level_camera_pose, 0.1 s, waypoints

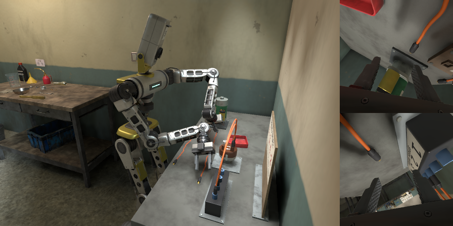R 155 639 872, -10 59 -80, 88 -32 -35, 56. L 330 634 1350, 49 64 59, -87 32 38, 56. Base. Camera 717, 0 37 93, 100 1 0
R539660468490559420588468465056 L583658587549564559413532538056 B500500500

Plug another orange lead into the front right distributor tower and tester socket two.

R538662471481560422593484466056 L582662592539566564409516539056
